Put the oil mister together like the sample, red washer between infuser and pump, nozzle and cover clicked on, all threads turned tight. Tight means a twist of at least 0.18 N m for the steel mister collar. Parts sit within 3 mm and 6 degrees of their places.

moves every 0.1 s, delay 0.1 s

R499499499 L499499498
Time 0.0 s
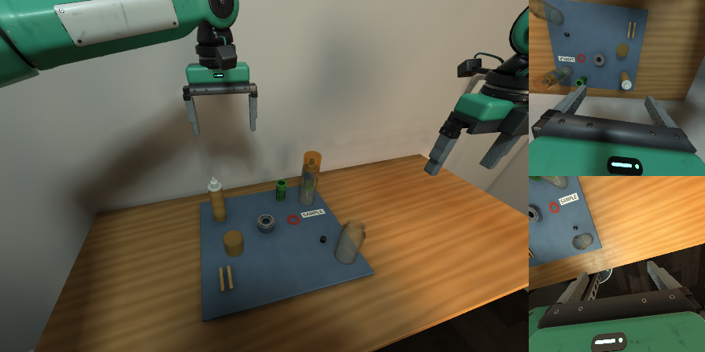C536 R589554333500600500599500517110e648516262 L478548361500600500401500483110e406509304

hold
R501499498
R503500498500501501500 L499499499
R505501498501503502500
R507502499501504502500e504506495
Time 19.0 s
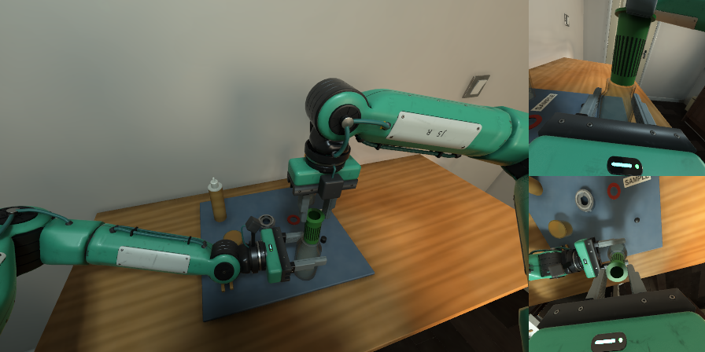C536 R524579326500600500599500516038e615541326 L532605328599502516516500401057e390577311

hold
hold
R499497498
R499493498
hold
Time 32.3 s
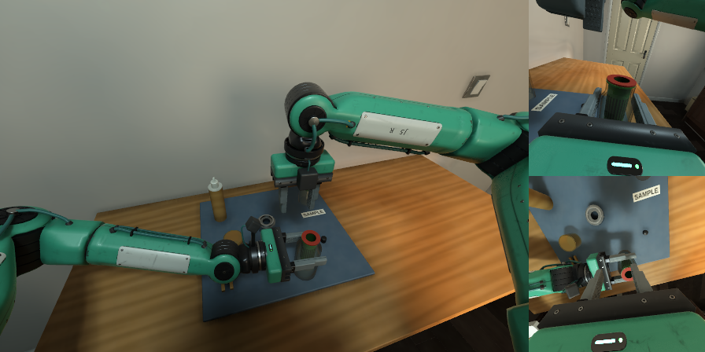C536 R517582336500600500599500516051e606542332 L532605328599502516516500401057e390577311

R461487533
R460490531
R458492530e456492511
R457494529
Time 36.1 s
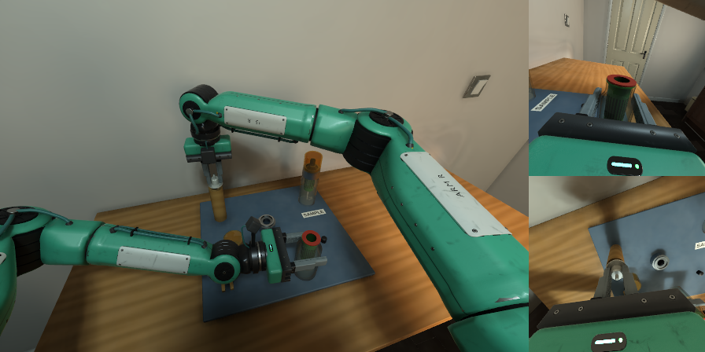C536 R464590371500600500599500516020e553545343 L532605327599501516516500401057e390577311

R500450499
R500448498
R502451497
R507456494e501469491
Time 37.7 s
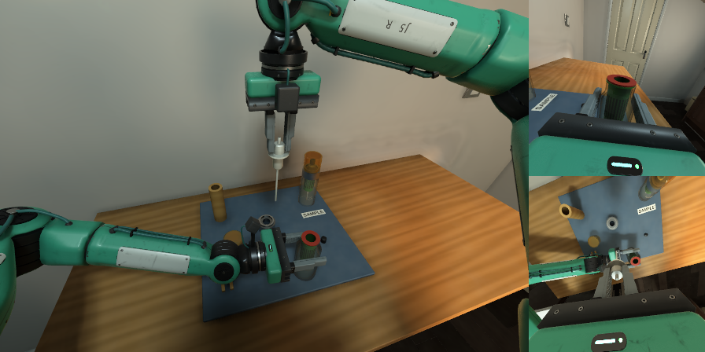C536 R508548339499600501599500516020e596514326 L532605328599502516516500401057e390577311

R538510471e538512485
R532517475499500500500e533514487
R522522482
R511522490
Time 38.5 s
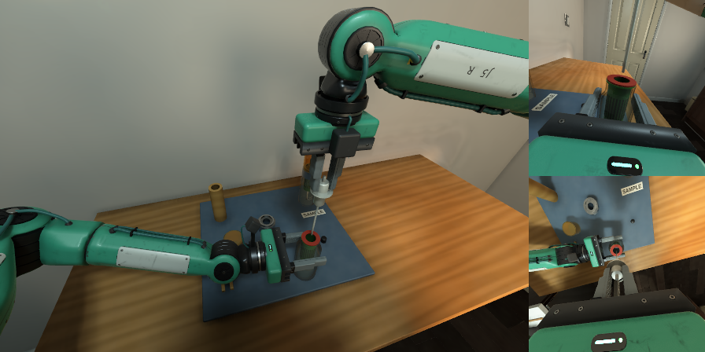C536 R525559326499600500599501516020e616522318 L532605328599502516516500401057e390577311

R498510498
R497523497
R499536498e501514505
R500543499e503517505
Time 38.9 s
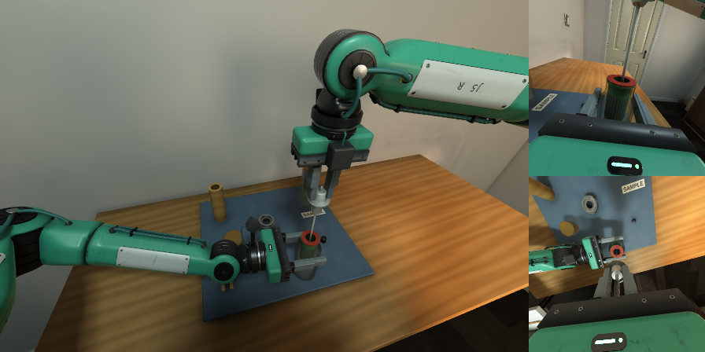C536 R525566326499600501599500516020e616524319 L532605328599502516516500401057e390577311

R500537499e502516505
R500526498
R500513498
hold
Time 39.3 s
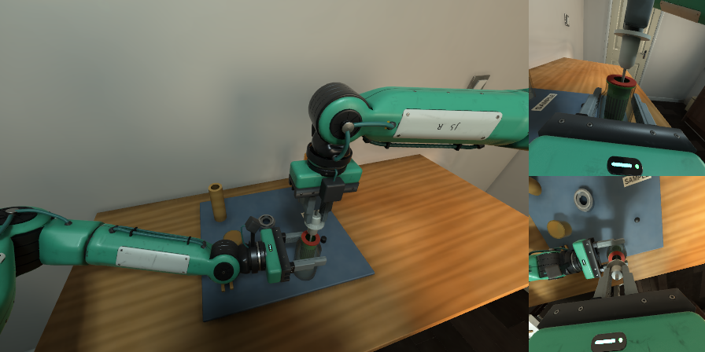C536 R525581326499600500599501516020e618530321 L532605328599502516516500401057e389577311

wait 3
R499499499
hold
R499499499
hold
hold
R500508500
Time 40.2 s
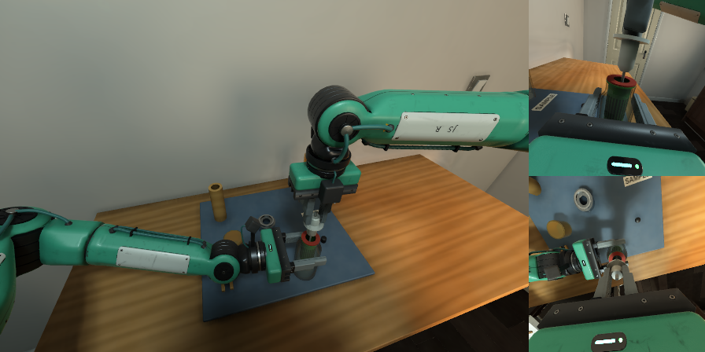C536 R525581326499600500599501516020e617531321 L532605328599502516516500401057e390577311

R500517500
R500522499
R500522499
R500517499
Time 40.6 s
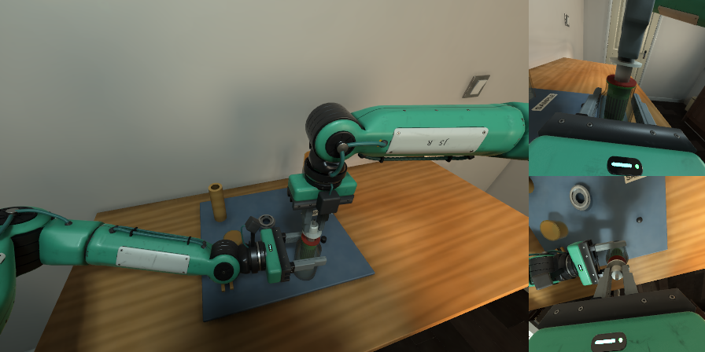C536 R525587326499600500599501516020e618534322 L532605328599502516516500401057e390577311

R500511499
hold
R500501499
hold
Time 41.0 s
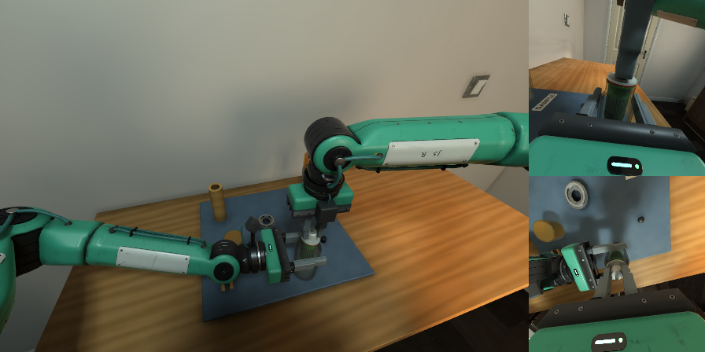C536 R525593326499600500599501516020e618537323 L532605328599501516516500401057e390577311

hold
R500500499500500500512
hold
hold
hold
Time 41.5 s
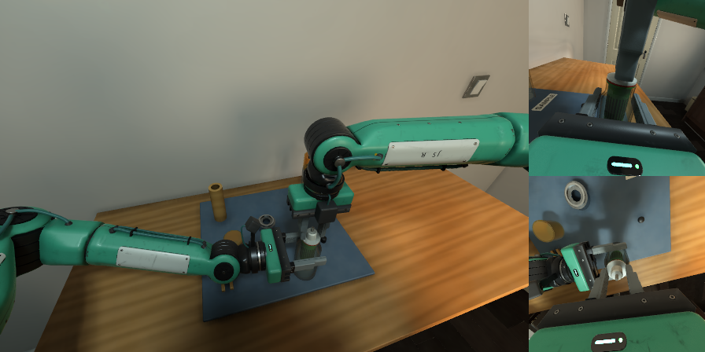C536 R525593326499600500599501516032e618537323 L532605328599501516516500401057e390577311

R500493499e498494499
R499482499
R497477502500499499536
R493479509500498499500
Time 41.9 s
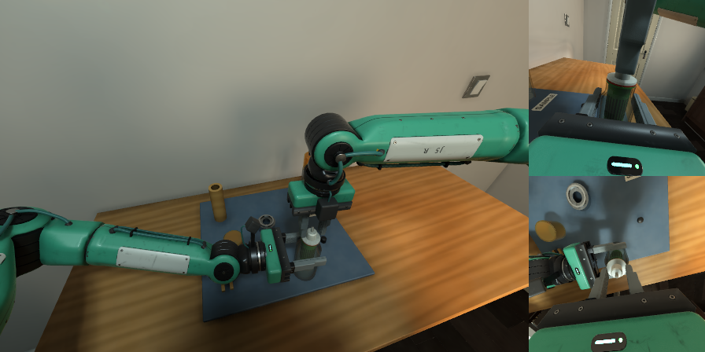C536 R525590326499600500599501516032e618535322 L532606328599501516516500401057e390577311

R487490519500496499500
R480505530500493500500
R475517537500491500500e473508519
R473524539500490500500e469511520
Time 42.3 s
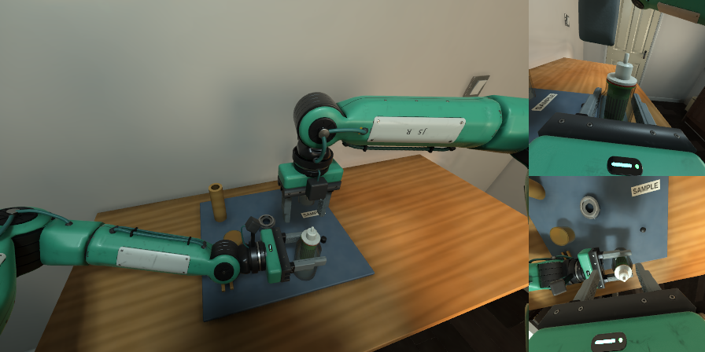C536 R519586335500600500597500522068e612534327 L532606328599501516516500401057e390577311

R473528538500489500500e471514519
R475531537501488500500
R477534534501489500500
R480539529501490500500
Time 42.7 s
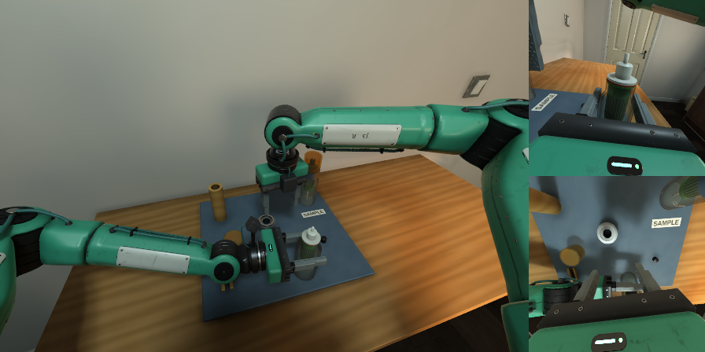C536 R508597352501600499593500538068e599539334 L532605328599501516516500401057e390577311

R485538521501492501500
R492530511501495501500
R497518504501497500500
R500508500
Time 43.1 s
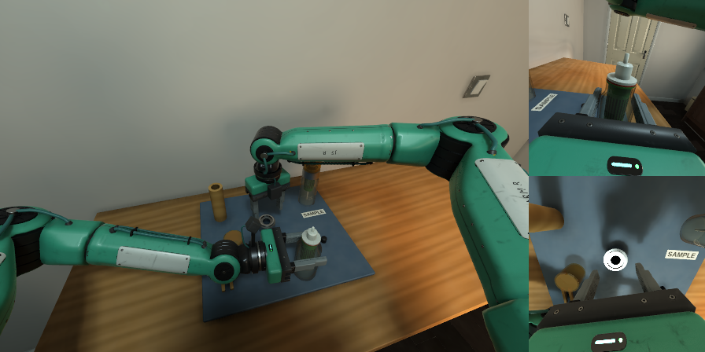C536 R501613361500600500588500548068e591548339 L532605327599501516516500401057e390577310

R500501499
hold
hold
R499506499
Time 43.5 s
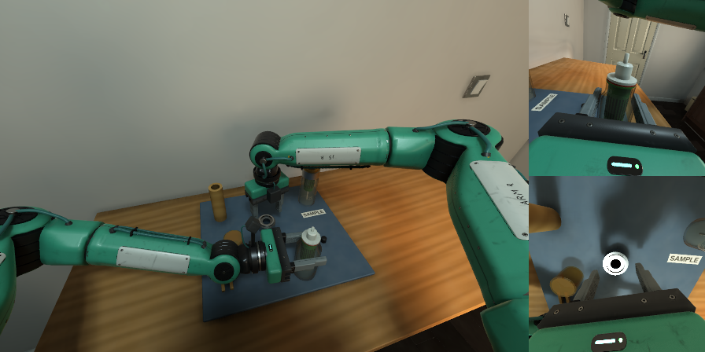C536 R501615362501600500587499549068e591549339 L532605328599501516516500401057e390577311

R498514500
R499520500
R500520499e496510502
R500518499e499507501
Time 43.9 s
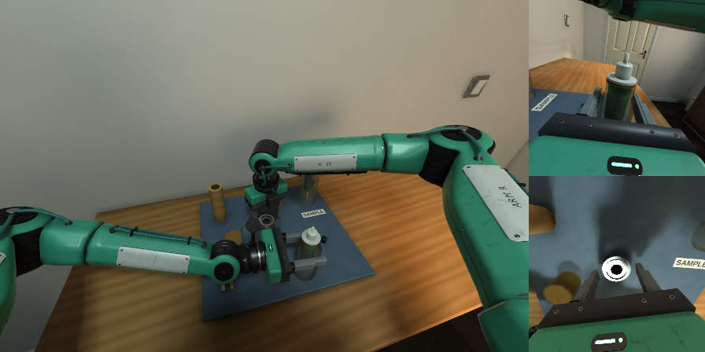C536 R501621362501600500587499549068e590552340 L532605328599501516516500401057e390577311

R500515499
R500508499
hold
hold
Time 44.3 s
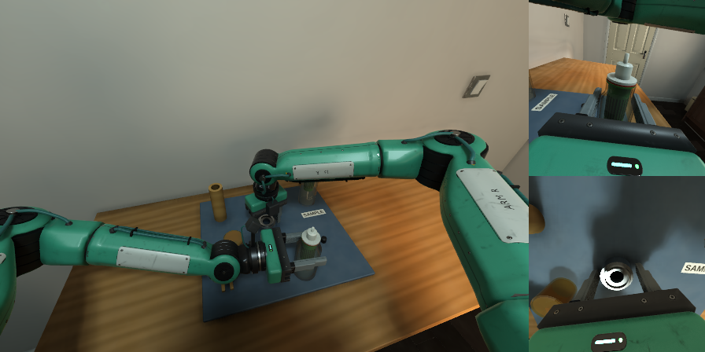C536 R501627362501600500587499549068e589554340 L532605328599501516516500401057e390577310

R500499499500500500477
hold
hold
hold
R500497499
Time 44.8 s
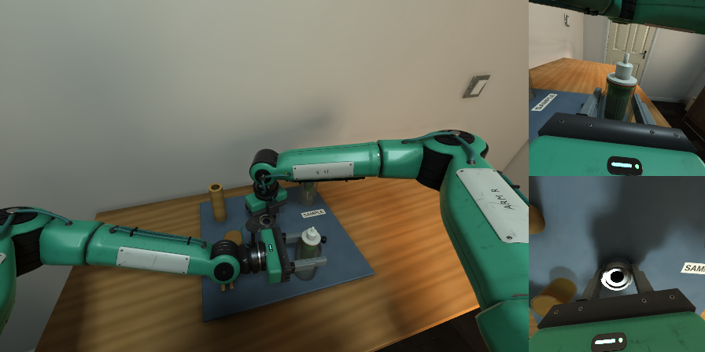C536 R501627362501600500587499549053e589554340 L532605328599501516516500401057e390577311

R500489499500501501500
R501478498500502501490
R504464494500503500500
R506455489500505500500
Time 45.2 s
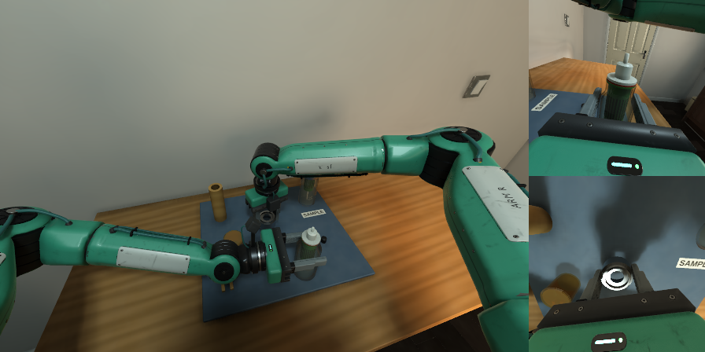C536 R501620361500600500588500547053e590552340 L532605327599501516516500401057e390577310

R510452483500507500500
R513454479500508500500e516475490
R517457475499508500500
R519459472499508500500
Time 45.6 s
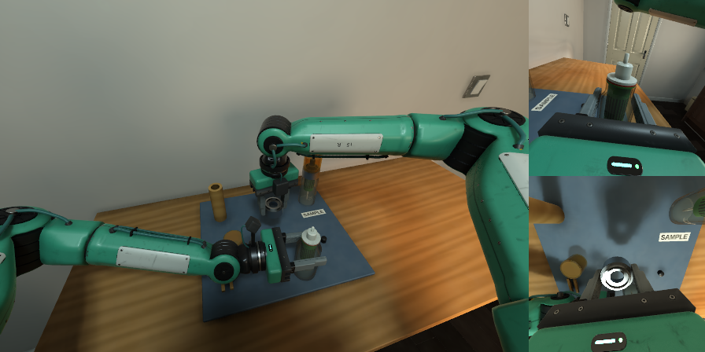C536 R506600354500600501592500538053e596542336 L532605328599501516516500401057e390577311

R520462469499509500500
R521465466500509499500
R523469464500508499500e523483483
R524474463499507500500e524486481
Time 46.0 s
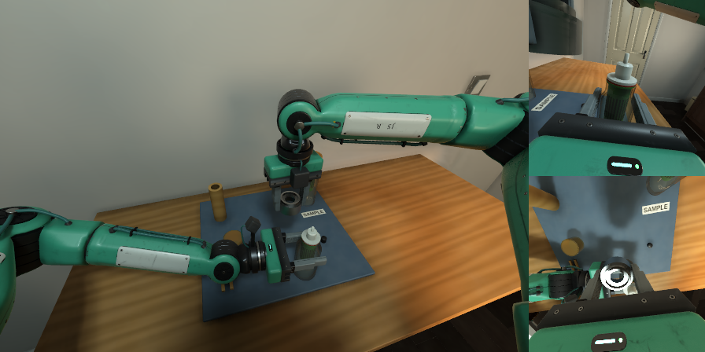C536 R514586342500600501596500527053e606534330 L532605328599501516516500401057e390577311

R523485466499506500500
R519498471499505500500
R511513481499503500500
R505525491499502499500
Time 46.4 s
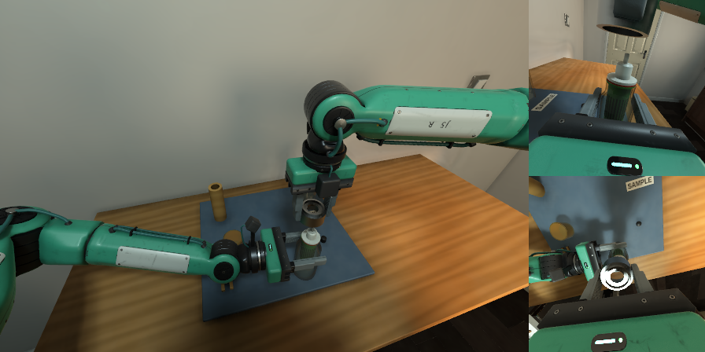C536 R524580328499600500598500518053e616530322 L532605328599502516516500401057e389577311

R501527496
R500522498e500508503
R500511499
R500503499
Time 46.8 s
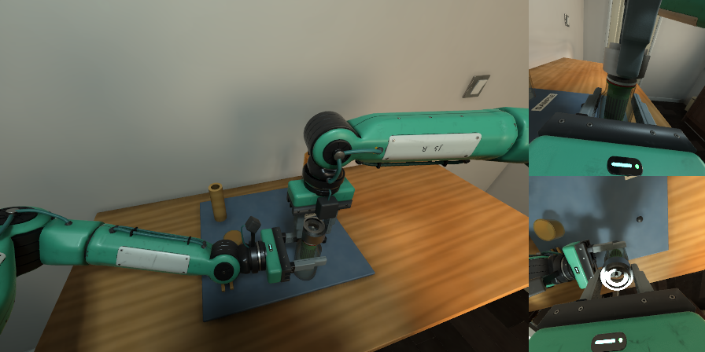C536 R525591326501600499599500517053e617535323 L532605328599501516516500401057e390577311

hold
R499499499
hold
R499501499
R499503499
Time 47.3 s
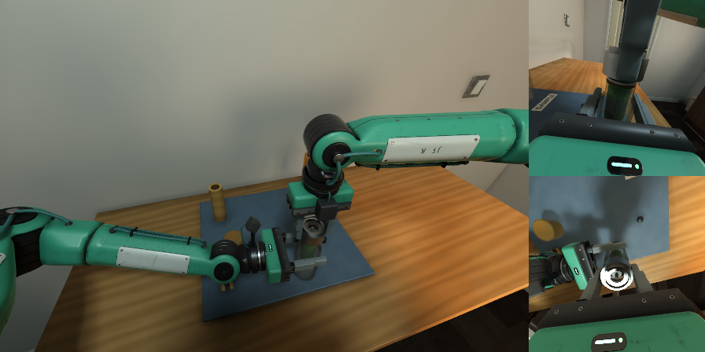C536 R525592326500600500599500517053e617535323 L532605328599501516516500401057e390577311

R499503498
R500502498
R500502499
R500502499
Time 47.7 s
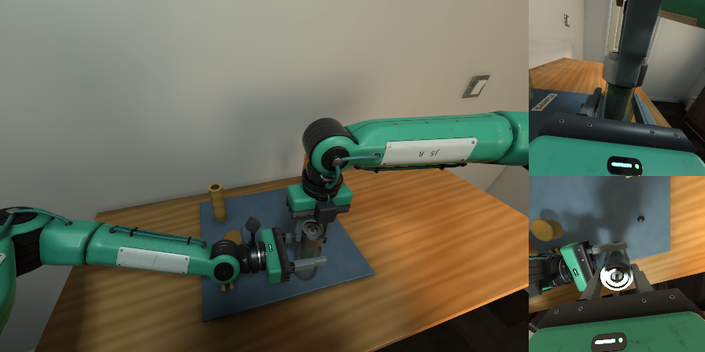C536 R525593326500600499599500517053e617536323 L532605328599501516516500401057e390577311

R500503499
R500504499
R499504499
R499504499
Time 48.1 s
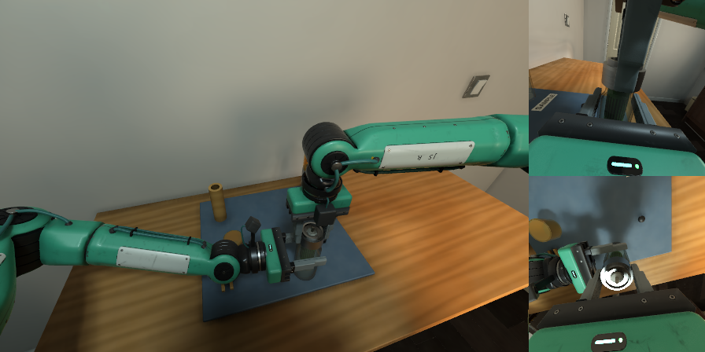C536 R525595326500600499599500517053e617537324 L532605328599501516516500401057e390577311

R500505499
R500504498
R500499499 L500499499
hold
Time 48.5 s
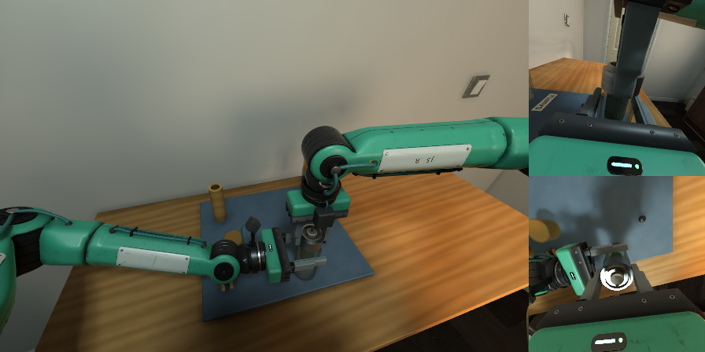C536 R525597326501600500599500517053e617538324 L532605328599502516516500401057e390577311

hold
hold
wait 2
R499499499500501500500
R499500499501516500500
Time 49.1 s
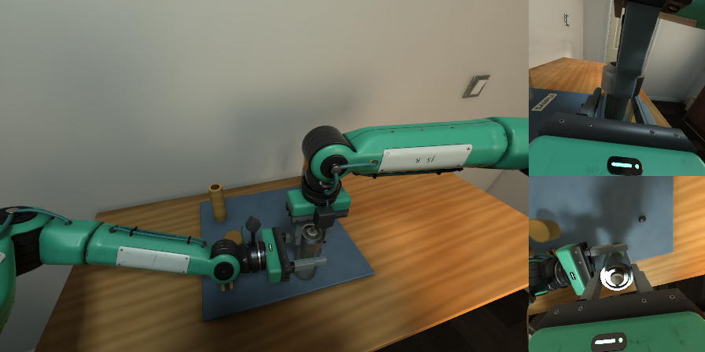C536 R525596326500600499599500516053e617538324 L532605328599502516516500401057e390576311

R499500498501534500500
R500501499501543500500
R500501499501545500500
R500501499501546500500
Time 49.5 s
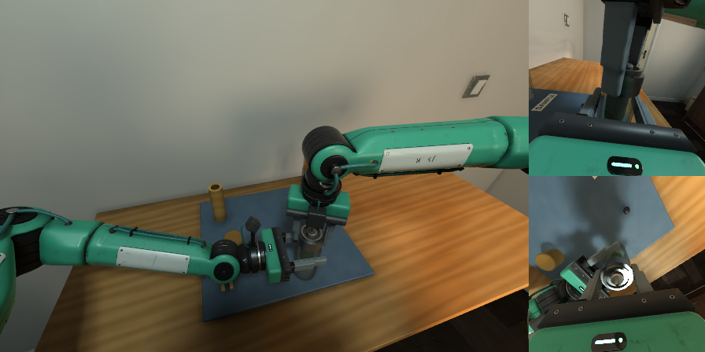C536 R525597326500600500594500467053e617537324 L532605328599502516516500401057e389577311

R500500499501546500500
R500500499501546500500
R500501499501546499500
R499501499501546499500
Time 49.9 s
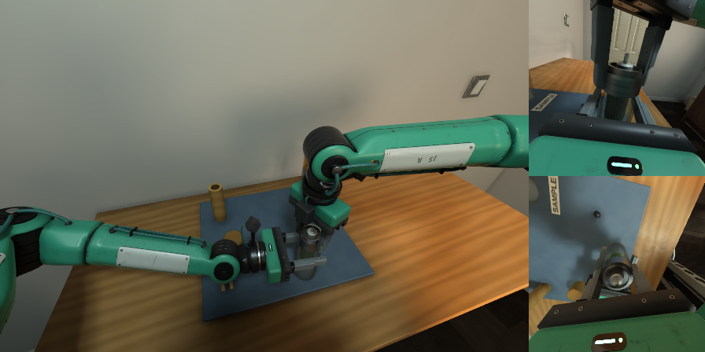C536 R525597326499600500551500414053e617537323 L532605328599502516516500401057e389577311

R499500499501546499500
R500500499501546499500
R500500499501546499500
R500501499501546499500
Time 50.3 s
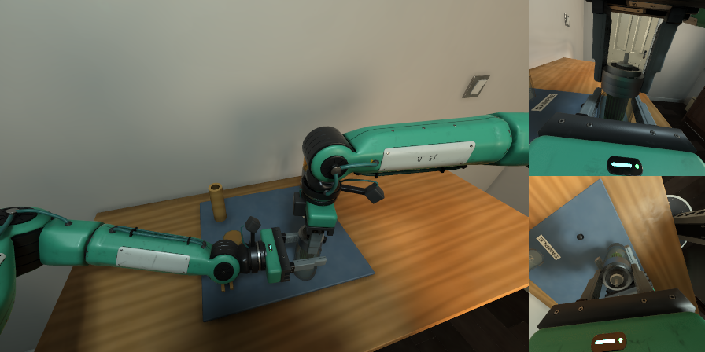C536 R525597326500600499485499401053e617535323 L532605328599502516516500401057e389577311

R500501499501545499500
R500500499501545499500
R500500499501546499500
R500501499501546499500
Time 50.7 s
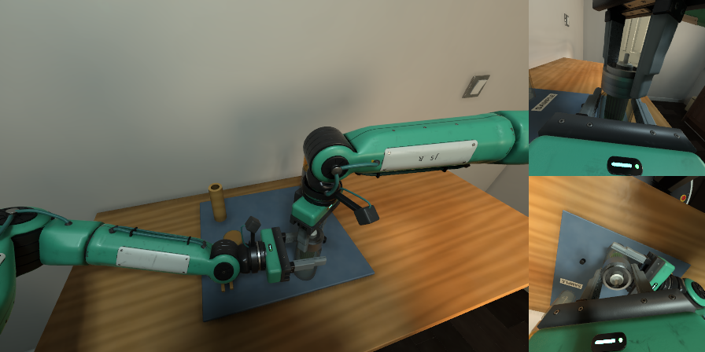C536 R525597326499600500426499433053e617534322 L532605328599502516516500401057e389577311

R500501499500546499500
R500500499500546498500
R500500499500546498500
R500500499500546498500 L500499498
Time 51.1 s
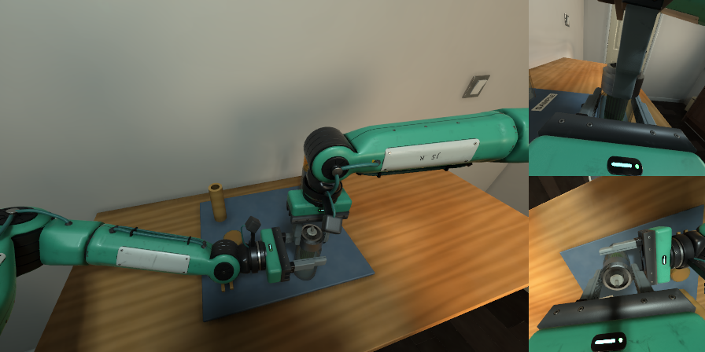C536 R524597326499600500400499496053e617533322 L532605328599501516516500401057e389577311

R500500499500546499500
R500501499500545499500
R500501499500546498500
R500500499499546498500
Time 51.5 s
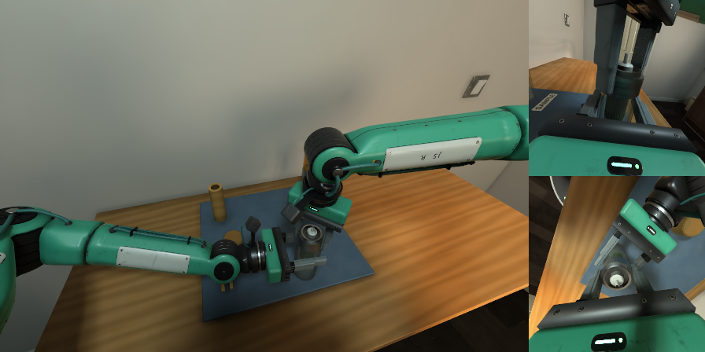C536 R524597326499600501420499561053e617531321 L532605328599502516516500401057e389577311

R500500499499546499500
R500500499499537499500
R500500498499519499500
hold
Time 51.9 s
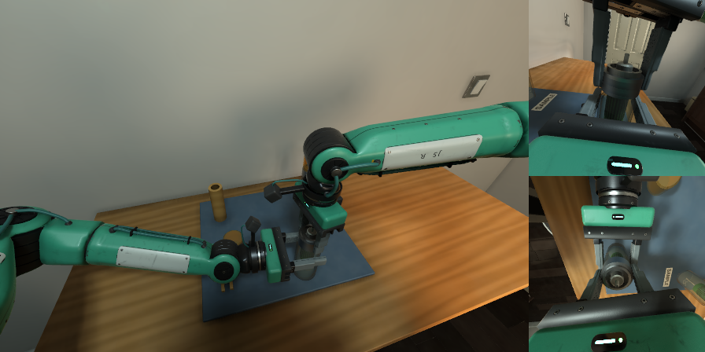C536 R524597326499600501467499594053e617529321 L532605328599502516516500401057e389577311

hold
R500499499500500500513
R500499499499496499500
R500499499499477499500
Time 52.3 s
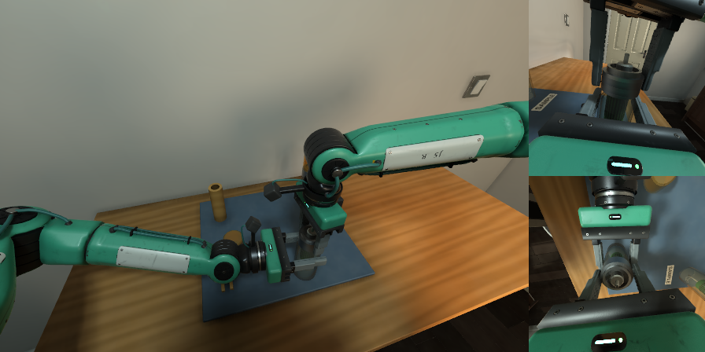C536 R524597326499600501469499595056e617529321 L532605328599502516516500401057e390576311

R500499499499457500500
R500499499499448500500e501509503
R500499499500446500500
R499499499500446500500
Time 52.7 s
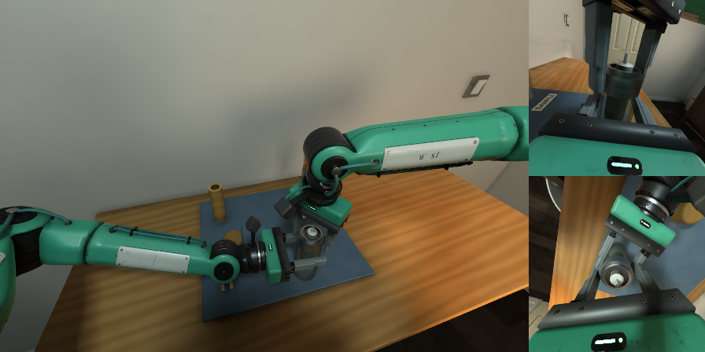C536 R525597326500600499425500566066e617531322 L532605328599502516516500401057e389576311

R499500499500446500500e499508503
R499499499500446500500
R499499498500446500500
R499499498500446501500e500508502
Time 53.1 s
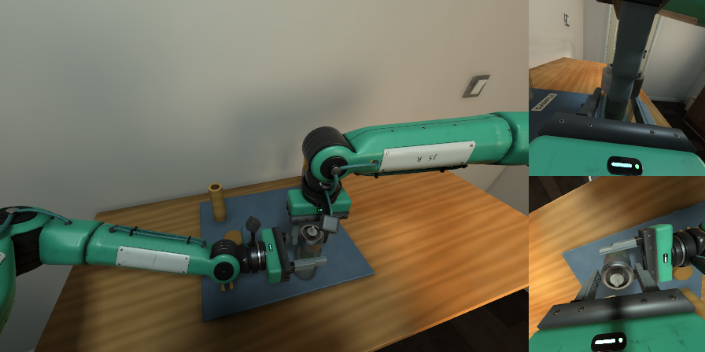C536 R525597326500600500402500481066e617535323 L532605328599502516516500401057e389576311

R500500499500446501500
R500499499500446500500
R499499499500446500500e499505502
R499499499500446500500
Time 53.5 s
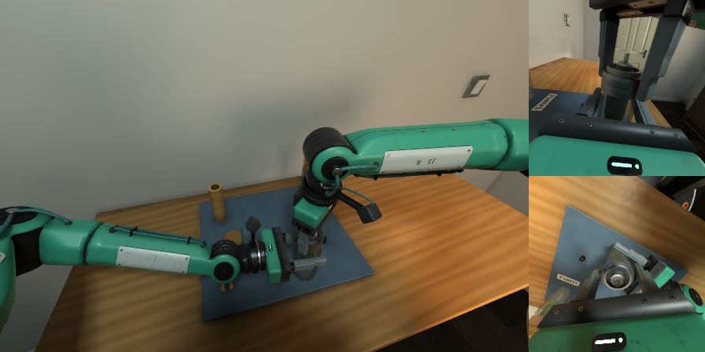C536 R525597326500600500447500415066e617539324 L532605328599502516516500401057e389576311

R499499499500446500500
R499499498499446500500
R499499498499446500500e500506502
R500500499500446500500
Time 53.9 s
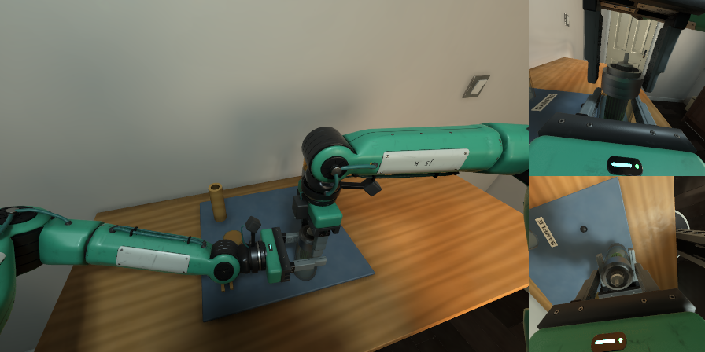C536 R525597326500600500525500403066e617541324 L532605328599502516516500401057e389576311

R500500499500446500500
R499499499500446500500e500506502
R499499499500446500500
R499499498499446500500
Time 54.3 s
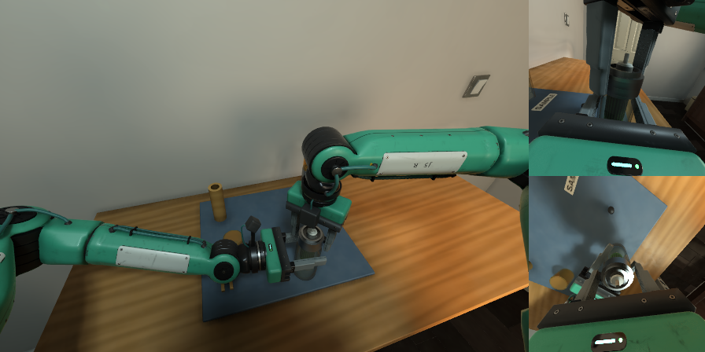C536 R525597326500600500582500443066e617544325 L532605328599502516516500401057e389576311

R499499499499446500500e500507502
R500499499500446501500
R500499499500446501500
R499500499500446500500e498505502
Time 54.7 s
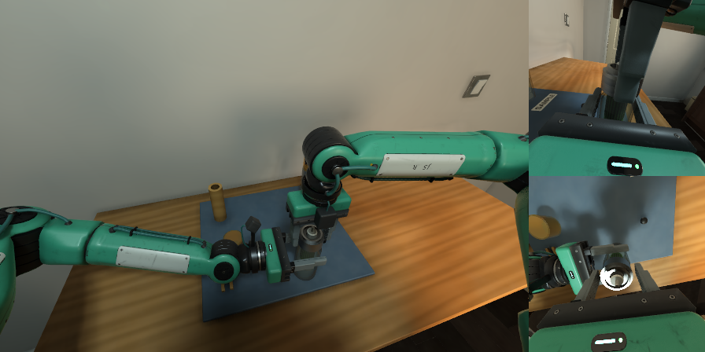C536 R525597326500600500595501531066e617547325 L532605328599502516516500401057e389576311

R499499499500446500500
R499499498500446500500
R500500498500450500500
R500499499500469500500e498502501
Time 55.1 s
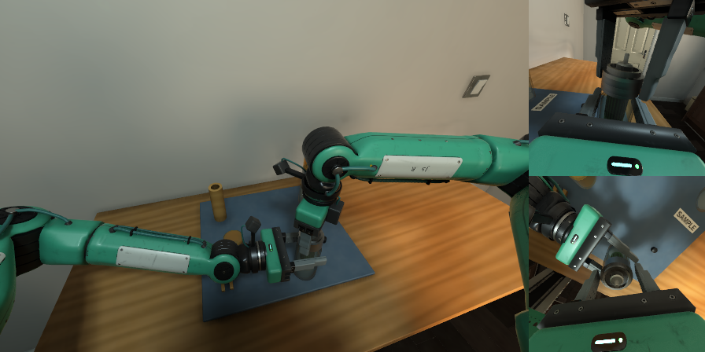C536 R525597326500600500552500586066e617550326 L532605328599502516516500401057e390576311

R500499499500489500500
R499499499
R499500498500500500480
R499499499
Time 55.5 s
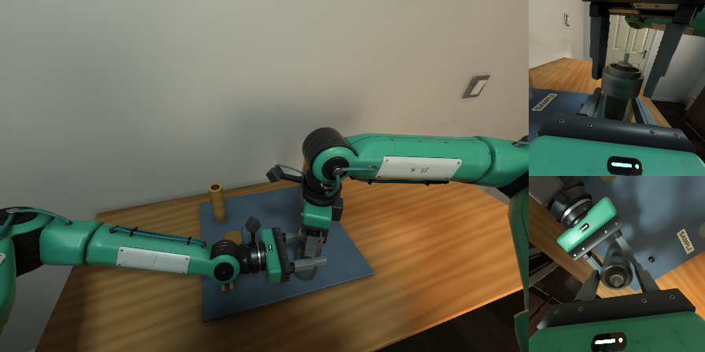C536 R525597326500600500526500597066e617550326 L532606328599502516516500401057e390577311

hold
hold
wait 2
R500499499501511499500
R500500499501529499500
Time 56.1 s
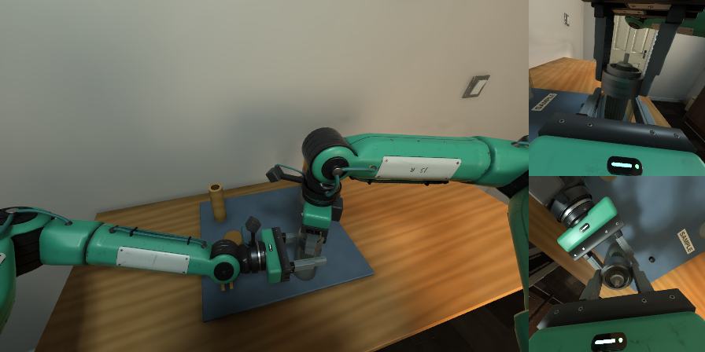C536 R525597326500600499526501597054e617550326 L532606328599502516516500401057e389577311

R500501499501542499500
R499501499501546499500
R499501499501547499500
R500501499500547499500
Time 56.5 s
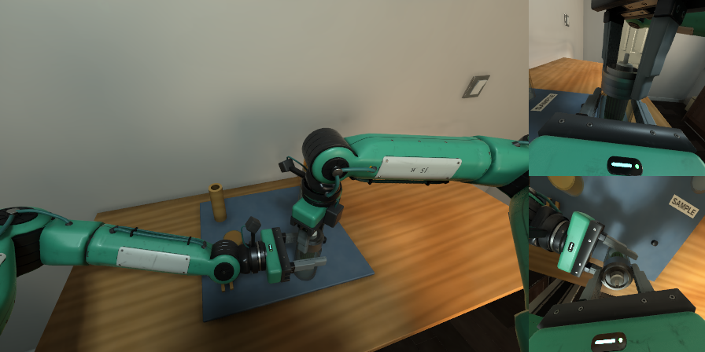C536 R525597326500600500573500569054e617550326 L532606328599502516516500401057e389577311

R500501500500547499500
R500501499501547499500
R500501499501547499500
R500501499500547499500
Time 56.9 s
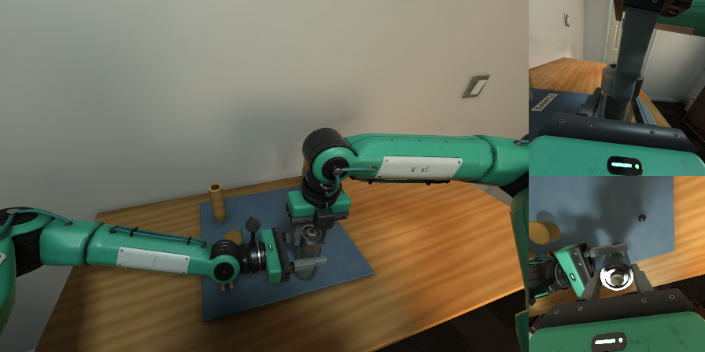C536 R525597326499600500600501505054e617549326 L532606328599501516516500401057e389577311

R500501499500547499500
R500500499500547498500
R500501499500547498500
R500501499500547499500
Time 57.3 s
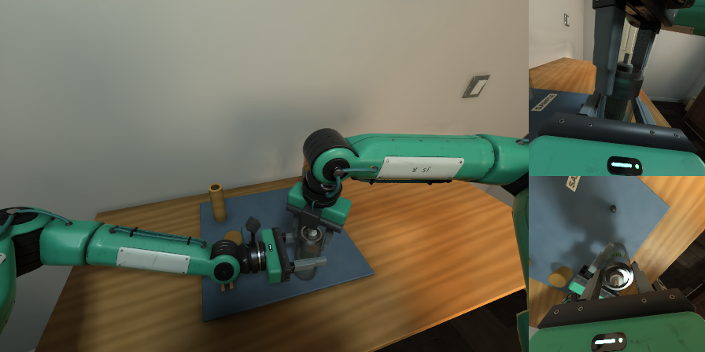C536 R525597326499600500579501439054e618549326 L532606328599501516516500401057e389577311

R500501499500547499500
R500501499500546499500
R500500499499547499500
R500501499499547499500
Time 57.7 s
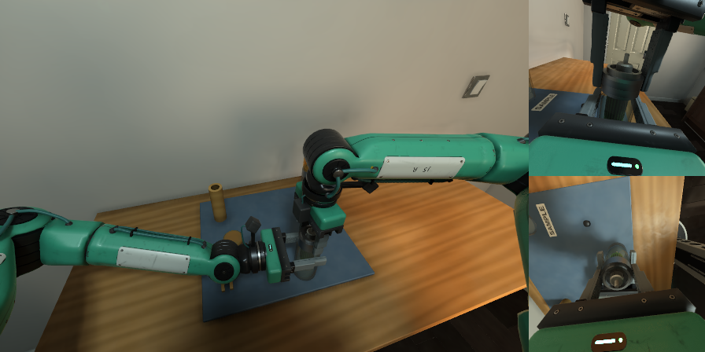C536 R525598326499600501521501402054e618548325 L532606328599502516516500401057e389577311

R500501499499547499500
R500501499499547499500
R500501499499547499500
R500500499499546499500
